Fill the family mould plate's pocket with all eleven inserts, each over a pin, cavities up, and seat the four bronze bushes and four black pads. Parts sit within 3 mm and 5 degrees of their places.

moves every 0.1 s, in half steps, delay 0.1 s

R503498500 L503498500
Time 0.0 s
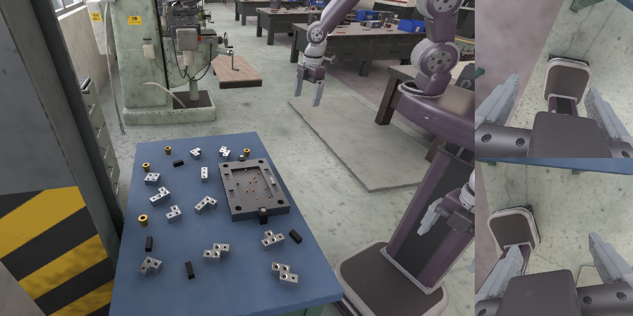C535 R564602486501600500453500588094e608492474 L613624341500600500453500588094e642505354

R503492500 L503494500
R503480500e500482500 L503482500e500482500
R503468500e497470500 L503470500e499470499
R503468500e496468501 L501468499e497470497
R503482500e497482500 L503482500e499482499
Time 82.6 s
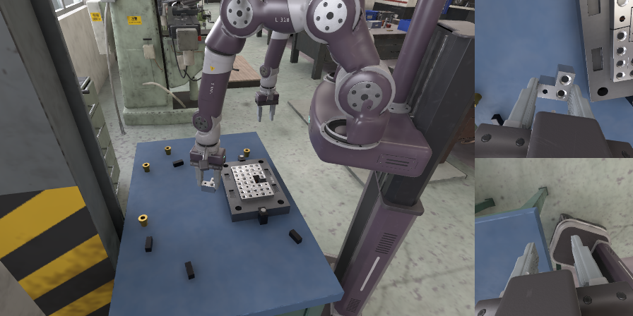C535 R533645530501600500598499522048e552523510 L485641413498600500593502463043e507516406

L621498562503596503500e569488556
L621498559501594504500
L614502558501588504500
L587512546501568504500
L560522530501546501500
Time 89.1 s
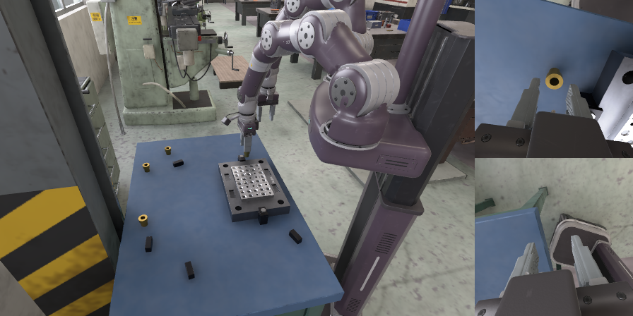C535 R533645530501600500598499522048e552523510 L511654484500600500525500403039e528540447

L511512500
L504512499
L501514499
L501516499
L503512497
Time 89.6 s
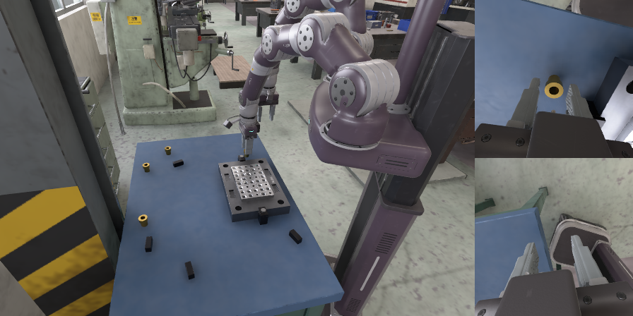C535 R533645530501600500598499522048e552523510 L512658484500600500525500403039e529544448

L500504497500498500461
hold
L501496499
L501496499
hold
hold
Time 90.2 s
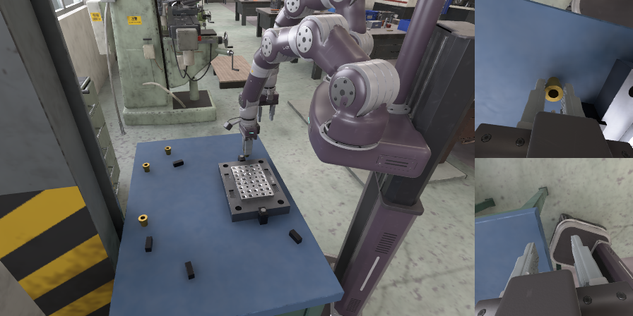C535 R533645530501600500598499522048e552523510 L512659484501600500526500403025e529544448

L501494496
L507476490501496501500
L512452479500488500500
L526430456496474499500
L539422434494458497500
L549448419487450496500
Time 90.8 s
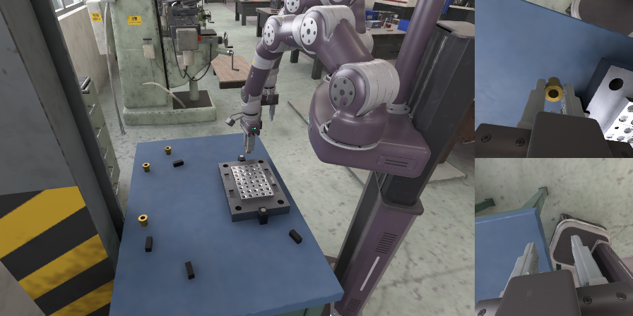C535 R533645530501600500598499522048e552523510 L515648478500600500538500408025e532529444

L548486416483450495500
L539518434483460495500
L525530457490474496500
L514524477494488497500
hold
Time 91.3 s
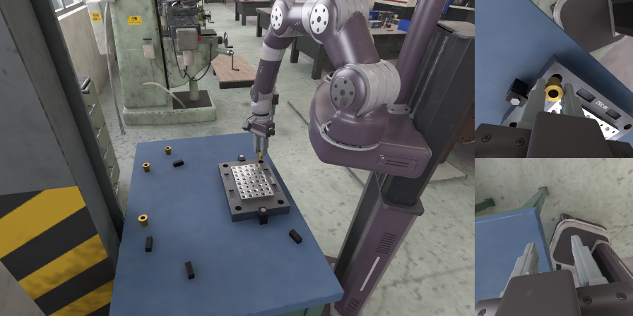C535 R533645530501600500598499522048e552524510 L524648462505599490567489427025e533527442

hold
hold
hold
hold
L501502496
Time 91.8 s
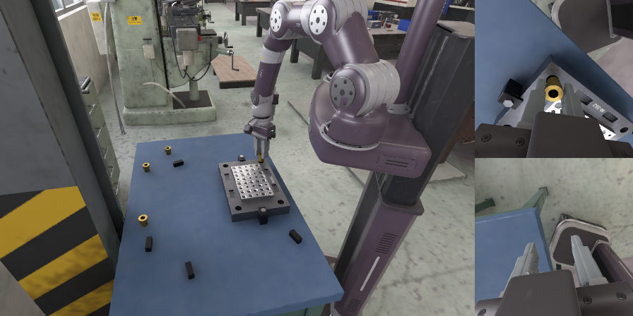C535 R533645530501600500598499522048e552523510 L525649462506599489567488427025e533528443

L503506494
L503508494
hold
L499502499
L496500499
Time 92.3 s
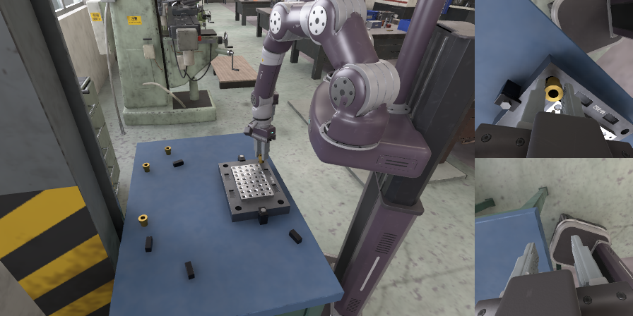C535 R533645530501600500598499522048e552523510 L525650461506599489567488427025e533529443

L497500500
L499500504
hold
L501500501
L503502497507500504500
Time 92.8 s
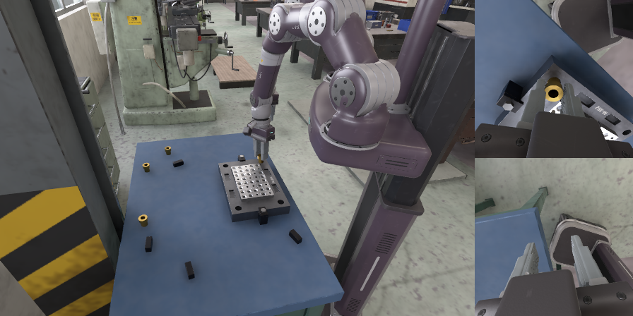C535 R533645530501600500598499522048e552523510 L524651462506599489567488427025e532529443

L503504494513500507500
L503504494513500507500
L503506494513500507500
L503508494510500504500
L503508497
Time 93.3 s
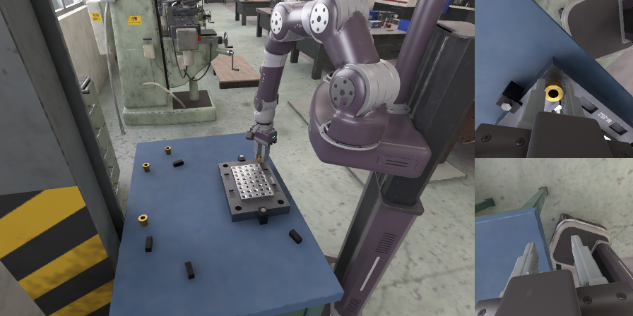C535 R533645530501600500598499522048e552523510 L525653461500600500568500426025e533529441

L503510497
L501510499
L500508497
hold
hold
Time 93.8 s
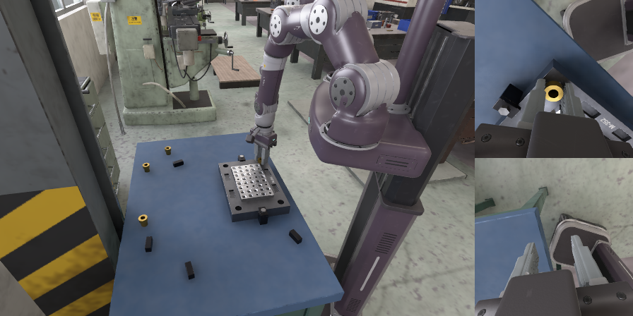C535 R533645530501600500598499522048e552523510 L525655461500600500568500426025e533531442

hold
L501500496500500500510
L501500496500500500506
L501498496
L501490499
L499472496
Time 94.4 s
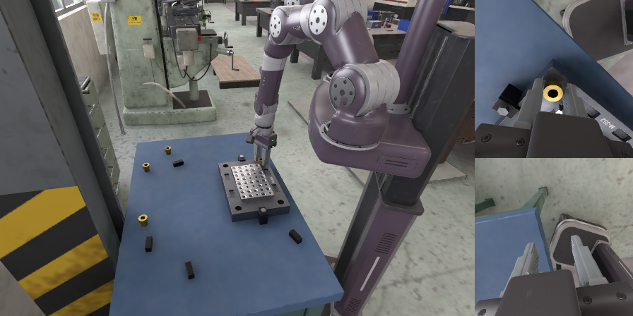C535 R533645530501600500598499522048e552523510 L525654461501600500568500426031e533530442

L493456490500500500508
L467452471500494500500
L440462450500490500500
L414478427500486500500
L397492414499482501500
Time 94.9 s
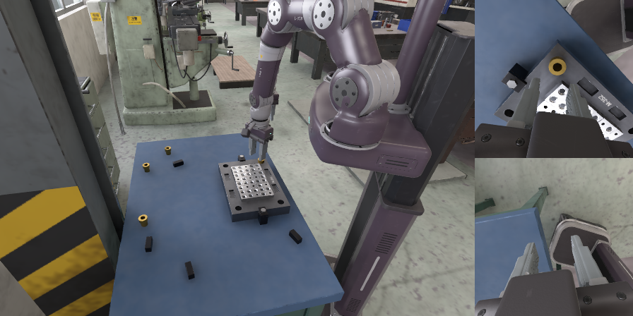C535 R533645530501600500598500522048e552524510 L516645454501600501571500430039e525521433

L390498409499480501500
L389500408499480501500
L390500407499480501500
L390500407499482501500
L390500407499482501500
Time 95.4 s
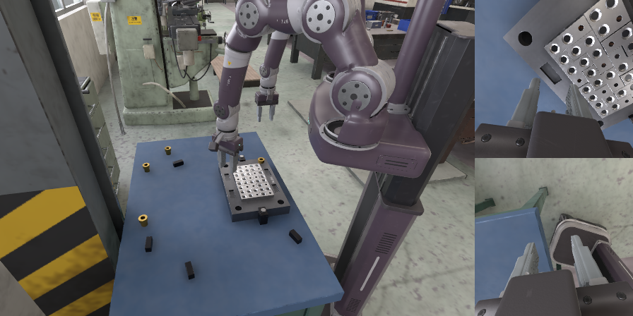C535 R533645530501600500598499522048e552523510 L487645431501600501582499443039e506523414

L390498407497480503500
L389498408497480503500
L389498408497480503500
L390500407499480501500
L390502407499482501500
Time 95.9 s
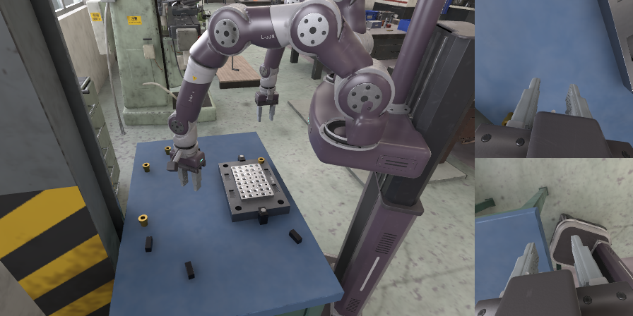C535 R533645530501600500598499522048e552523510 L458645408501600501591499458039e494530396

L391518408499482504500
L397534414499482504500
L421544434499486501500
L450544457499490501500
L476528479
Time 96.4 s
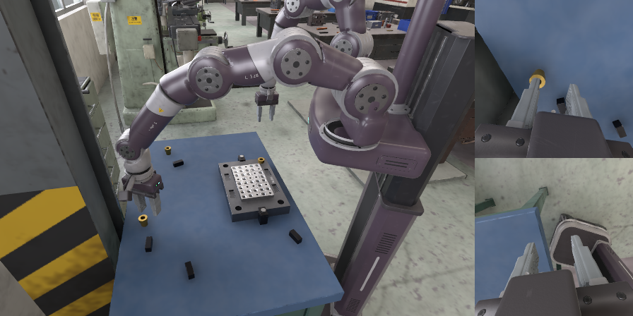C535 R533645529501600500598499522048e552523510 L434652388502600501596498471039e486551384

hold
hold
hold
L501500499
hold
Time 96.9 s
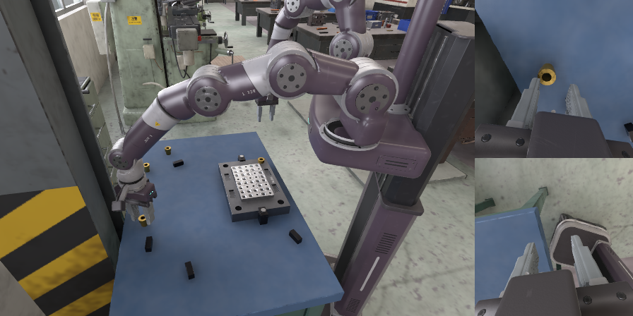C535 R533645530501600500598499522048e552523510 L432655387501600500596500473039e485553384

R499498507500504500491 L499500504
R493498521500510500500 L495500514
R484498545500524500500 L492500520
R475498574500538500500 L492502517
R469498592501548501500 L494504511
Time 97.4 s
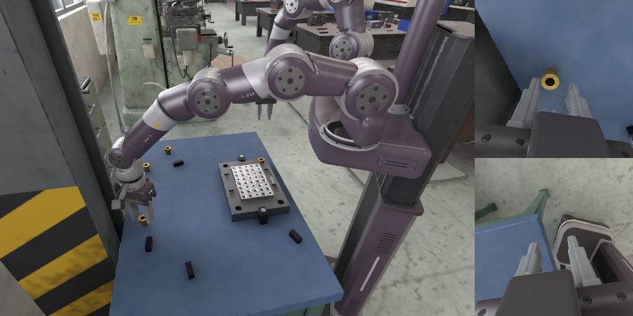C535 R530645536501600500600499509039e551526514 L430655389500600500596500473039e485556385

R469498598501552501500 L499508504
R473498585501544501500 L501512501
R481498560501530501500 L503516500
R489496531501518501500 L501514499
R496496510 L503508497
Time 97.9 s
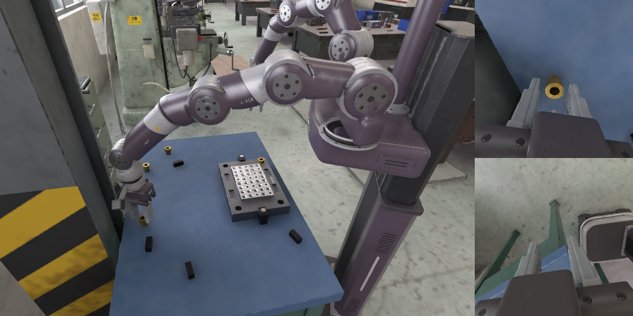C535 R523645557501600499596499473039e550533523 L429659391501600500596499473039e485561386

L503500497501500501461
R501498499
L501496499
hold
hold
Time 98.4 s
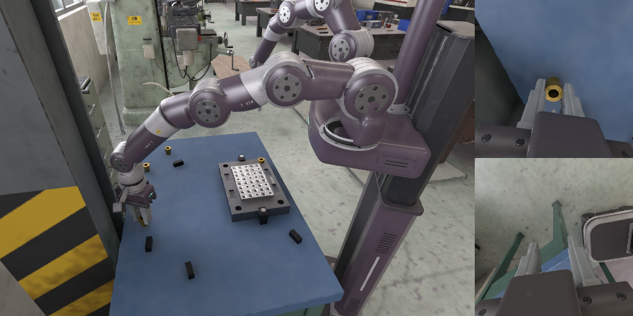C535 R523645558500600500596500471039e550533523 L429659390500600501596500473024e485561386

hold
L509484506
L519462515500504500500
L539436538500510500500
L566412567499518499500
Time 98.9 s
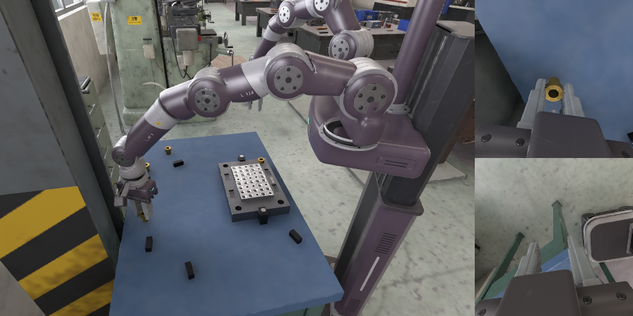C535 R523645558500600500596500471039e550533523 L433652394499600501595501470024e486550388

L589416589499524499500
L600446601500526497500
L602478602501528496500
L602492602500528497500
L602498602500528497500
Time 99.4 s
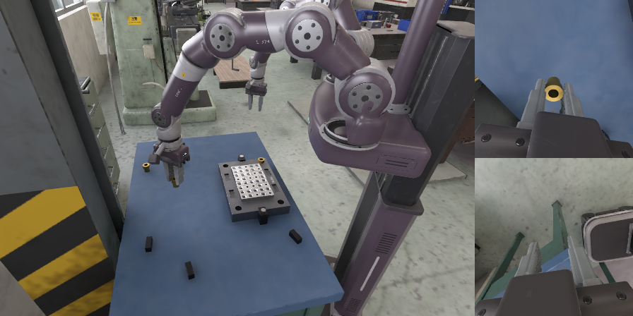C535 R523645558500600500596500471039e550533523 L457640420499600500586501449024e497527405

L603500603501528499500
L602500602503526497500
L599498599501526499500
L584498585501524499500
L562498560501518499500
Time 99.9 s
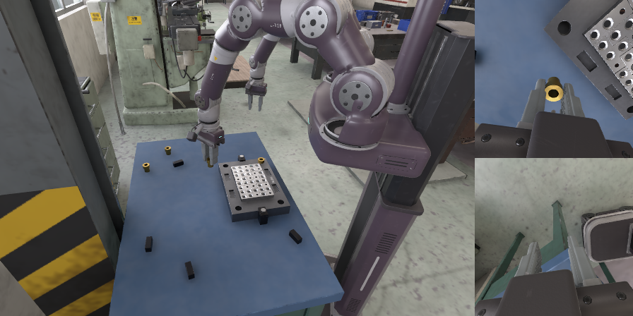C535 R523645558500600500596500471039e550533523 L482640445499600499572500430024e510523423

L537498533
L516500513501504499500
hold
L501498499
hold
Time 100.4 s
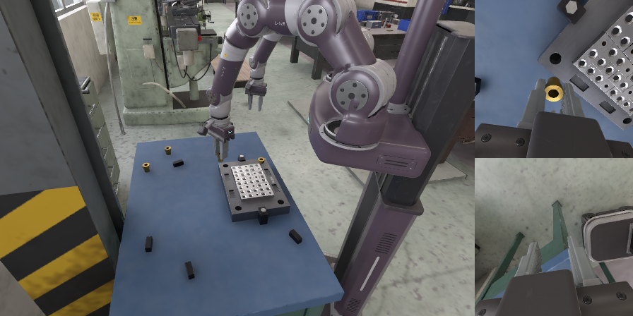C535 R523645558500600500596500472039e550533523 L486640450500600500568500427024e512523426

hold
hold
hold
R501496496
hold
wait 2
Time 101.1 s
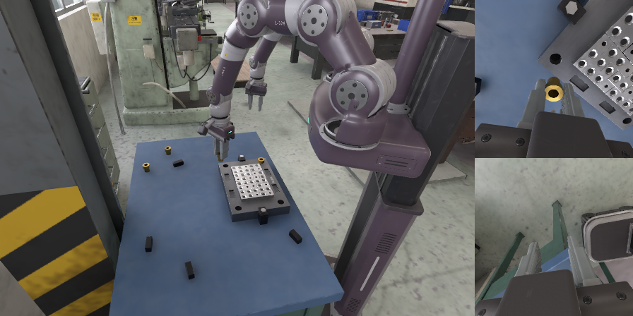C535 R523645558500600500596500471039e550533523 L486640450500600500568500427024e513523426

B500500501
B500497507
B500494517
B500490527
B500486536
B500483544
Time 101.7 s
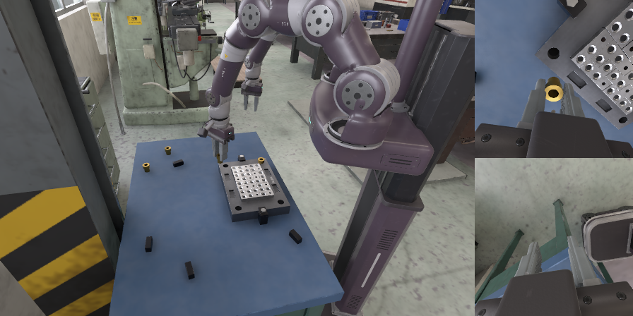C535 R514645556500600500598500478039e544533523 L486640446500600500574500432024e514523424

B501481553
B501478560
B501475566
B501473571
B502472576
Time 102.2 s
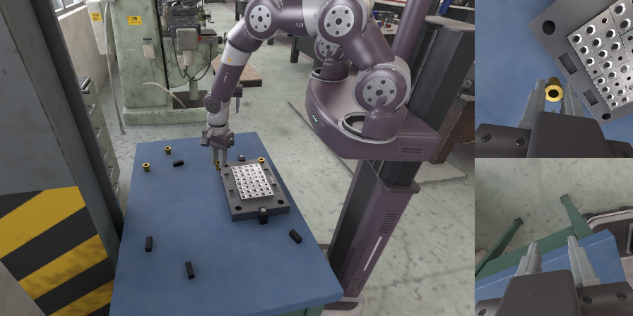C535 R489645548500600500600500501039e525533522 L485640434500600500587500450024e517523418

B502471580
B502469583
B502469584
B502469584
B502469584
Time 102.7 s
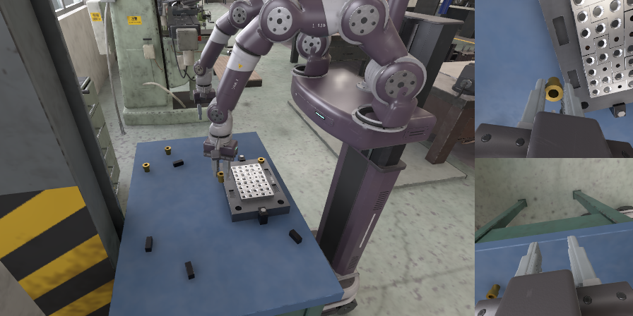C535 R458645528500600500595500530039e500533514 L489640418500600500598500478024e524523413

B502469583
B502470580
B502472575
B501474570
B501476565
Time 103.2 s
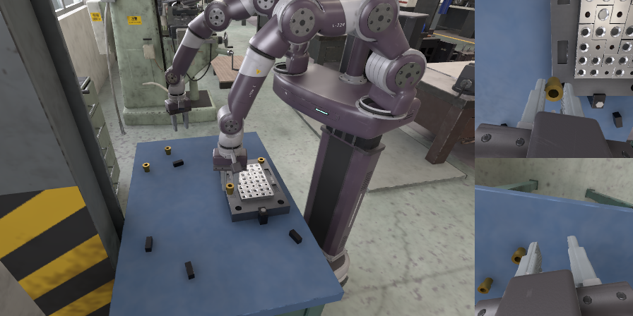C535 R436645501500600500583500556039e480533500 L496640405500600500600500507024e532523409

B501479559
B501481551
R503498500 B500484543
B500487534
B500491525
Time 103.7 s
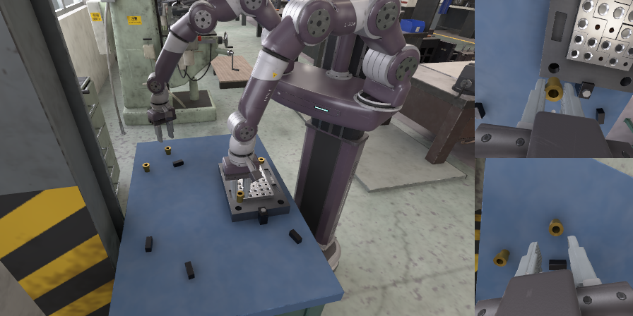C535 R427645482500600500572500570039e471533488 L503640397500600500597500524024e537523408

B500494516
hold
hold
hold
L494514511500506497500 B500500500
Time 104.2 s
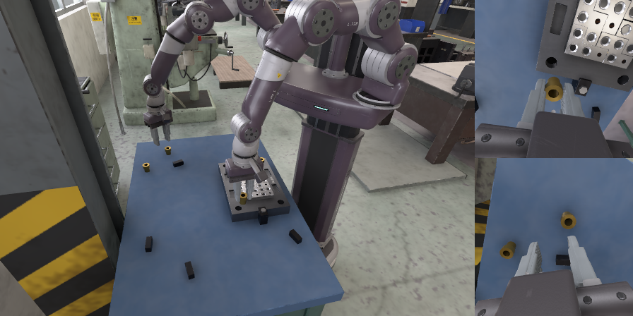C535 R426645479500600500570500572039e469533486 L505640396500600500596500527024e538523408

L485530521503510494500
L482538527505512486500
L485532524507512482500
L492520514504508487500
hold
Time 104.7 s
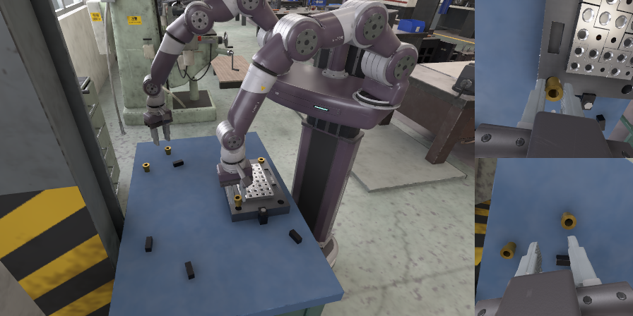C535 R426645479500600500570500572039e469533486 L500648402512599503598488518024e532534411

hold
hold
hold
hold
L504498499
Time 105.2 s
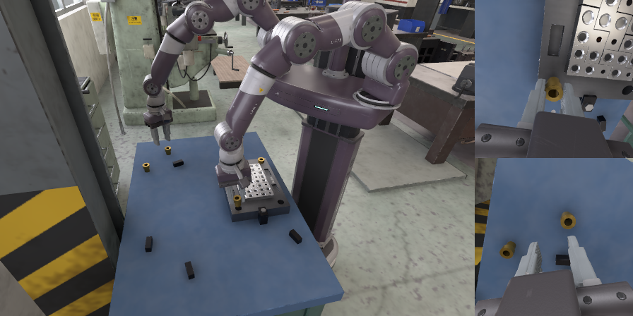C535 R426645479500600500570500572039e469533486 L500648402512599503598488518024e532534411

L507498496500496500500
L508500491500494500500
L508502491
L507504496
L504506499
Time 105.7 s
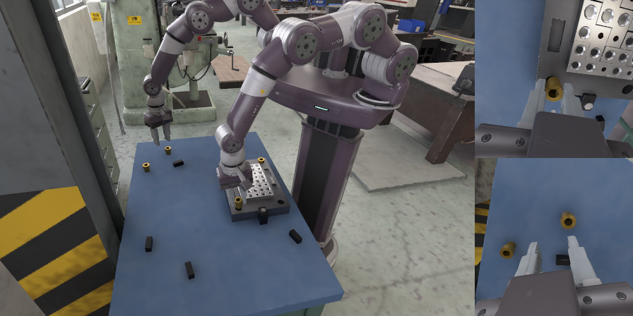C535 R426645479500600500570500572039e469533486 L502649400512599504597488520024e532534410

L503506500
L501504499
L503500497
L503500494
L500500497
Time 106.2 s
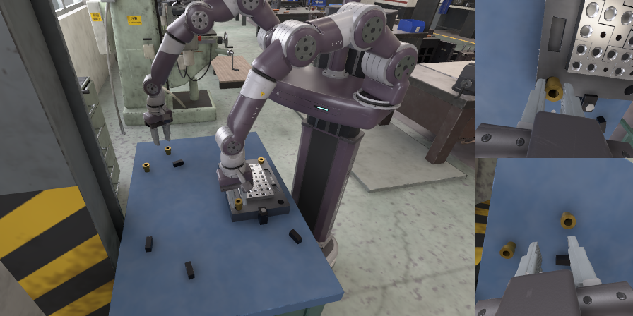C535 R426645479500600500570500572039e469533486 L502650400512599504597488520024e532535409

L497500500
L497500500
L500500500499500504500
L504500501497500511500
L506502503496500516500
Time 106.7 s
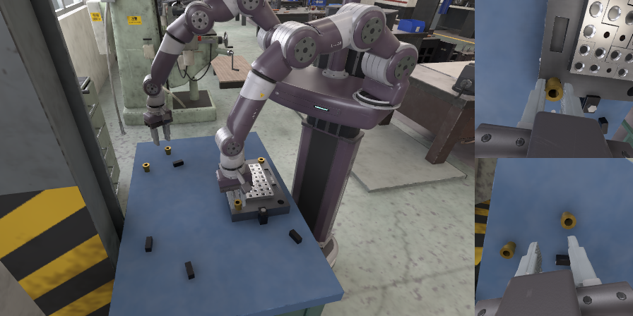C535 R426645479500600500569500572039e469533486 L501651400508600503598492521024e532535410

L506506503496500513500
L507508501497498511500
L506508500497500509500
L503508500
L504510501500500500500
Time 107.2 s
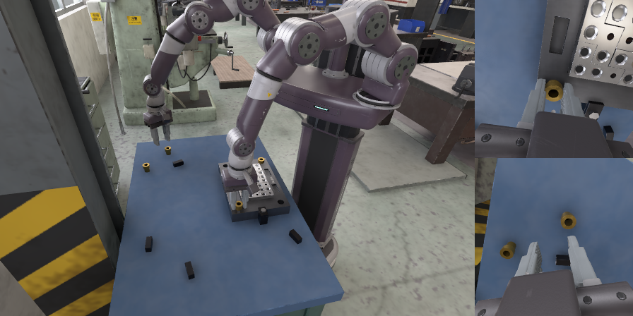C535 R426645479500600500570500572039e469533486 L502653400500600500598500521024e534534410

L503510500
hold
hold
R507516518500504500500 L503500500500500500510
R512534534500508500500 L503498500500500500507
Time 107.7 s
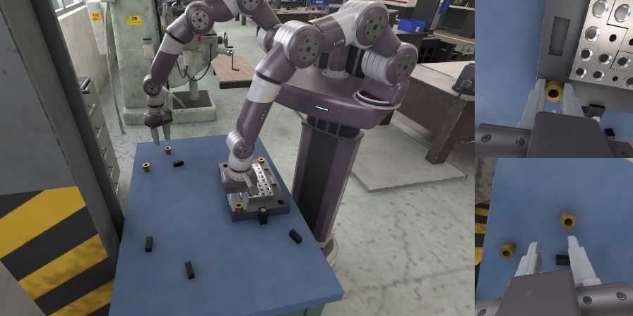C535 R426646480500600500570500571039e469534487 L502655400500600500598500521035e533536410

R513542538500508500500 L501496501
R509538531501508501500 L501490501
R507532518 L504474499500498500500
R506526506 L513456493500492500500
R504520501 L539454483500470500500
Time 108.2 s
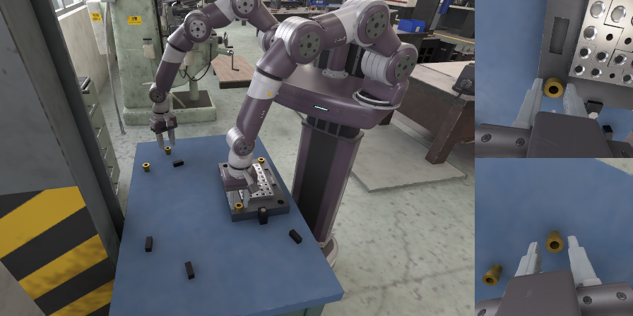C535 R428656486501600501574499567039e467541490 L502650400500600500597500523031e535531410

R503518500 L565464471500446500500
R503510500 L589480458500424500500
R503502500499500501461 L605492449500410500500
R501496499 L614498446501402499500
L617500446501400499500
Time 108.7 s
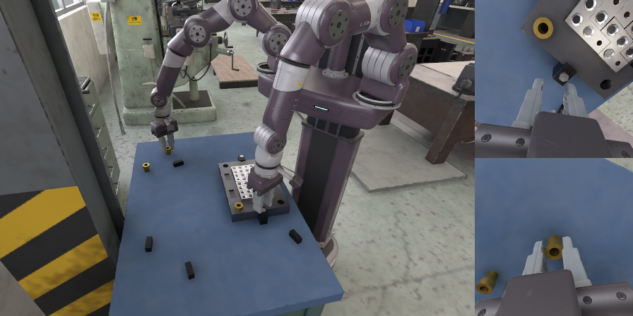C535 R428659486500600500574500567025e467544491 L525645388499600500561500580031e546522400

L615500445501402499500
L615500445500402500500
L615500445499402499500
R506492500 L617500446500402497500
R517472494 L617500446501402499500
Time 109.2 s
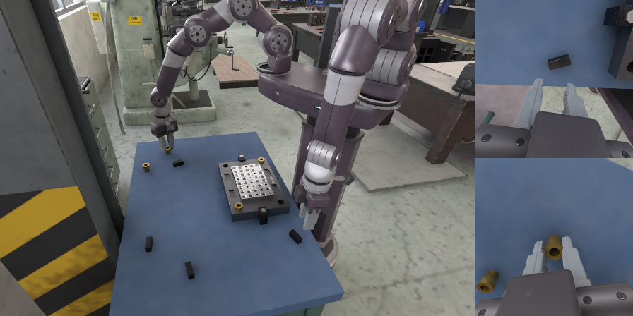C535 R428659486500600500574500567025e467543491 L554645374499600500476500597031e564519385

R535448484 L615500445500400500500
R572424464501500499500 L618500445500400500500
R604416448 L617502446500402500500
R625438438500500494500 L617502446500404497500
R634472435501502490500 L610502451500410497500e582504459
